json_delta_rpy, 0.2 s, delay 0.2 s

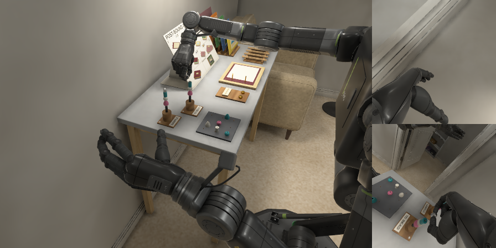R 611 -161 166, 0 0 -100, -7 100 0, 3, tips 18 34 106, 19 58 108, 7 45 63, -10 43 56, -22 42 51. L 475 362 336, 76 -65 5, -60 -73 -32, 96, tips 15 12 123, 21 -106 124, 4 -106 125, -13 -107 122, -28 -104 102. Base. Camera 221 640 662, 34 -69 -64, -90 -43 -2

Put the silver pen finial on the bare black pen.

{"right": {"position": {"x": 0.3, "y": -0.1, "z": -5.6}, "grip": 0.00, "thumb": {"thumb_x": 0.2, "thumb_y": -1.6, "thumb_z": 0.8}, "index": {"index_x": -0.7, "index_y": 1.7, "index_z": 1.2}, "middle": {"middle_x": 0.0, "middle_y": -1.0, "middle_z": 1.8}, "little": {"little_x": 0.6, "little_y": -1.0, "little_z": 1.1}}}
